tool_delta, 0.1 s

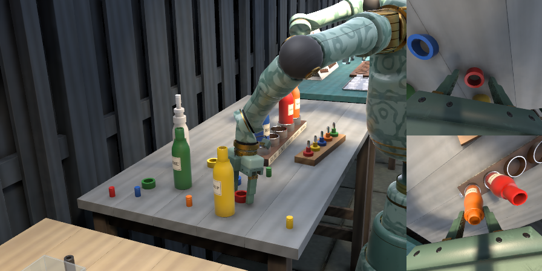R 325 396 1753, -9 99 9, -71 0 -71, 41. L 78 575 1168, -12 99 -5, 50 1 -87, 68. Base. Camera 593, -2 32 95, 100 5 0

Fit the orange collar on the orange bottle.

R500500501500500500510 L500500500500500500464 B500500500
